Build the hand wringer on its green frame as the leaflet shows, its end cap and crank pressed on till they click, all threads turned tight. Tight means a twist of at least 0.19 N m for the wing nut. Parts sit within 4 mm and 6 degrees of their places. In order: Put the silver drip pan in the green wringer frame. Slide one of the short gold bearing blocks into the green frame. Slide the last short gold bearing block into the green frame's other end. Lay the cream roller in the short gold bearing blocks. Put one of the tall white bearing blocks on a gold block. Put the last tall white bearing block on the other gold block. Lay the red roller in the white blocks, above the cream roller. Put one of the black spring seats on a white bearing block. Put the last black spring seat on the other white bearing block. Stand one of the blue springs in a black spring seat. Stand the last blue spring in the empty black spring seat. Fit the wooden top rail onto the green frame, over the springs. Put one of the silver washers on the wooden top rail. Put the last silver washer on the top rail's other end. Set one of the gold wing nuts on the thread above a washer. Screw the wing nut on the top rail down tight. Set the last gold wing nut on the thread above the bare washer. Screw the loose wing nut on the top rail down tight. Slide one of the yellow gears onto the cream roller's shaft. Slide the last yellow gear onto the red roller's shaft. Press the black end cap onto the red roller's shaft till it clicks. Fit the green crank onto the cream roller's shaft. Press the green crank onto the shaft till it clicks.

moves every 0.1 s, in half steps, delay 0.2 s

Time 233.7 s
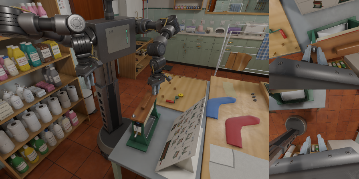C534 R439598408500600500474500403024e380518398 L529637446499600500420500440025e554541496

L504500502
L504480502
L503454506500498500523
L507428527500492500500
L514424558500482500500
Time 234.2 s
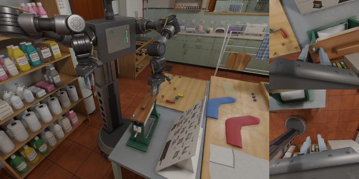C534 R439598408500600500474500403024e380518398 L530635446499600500420500440043e555538497

L525454601500470498500e571460570
L535494633500460500500e585486584
L546530646502454500500
L553546641502450502500
L557562635502450500500
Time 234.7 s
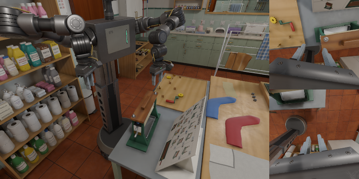C534 R439598408500600500474500403024e380518398 L535625466500600499435500424059e571532513

L558568631502452500500
L552572631500456500500
L543570634500460500500e557554605
L535574637500462500500
L531574634502464500500
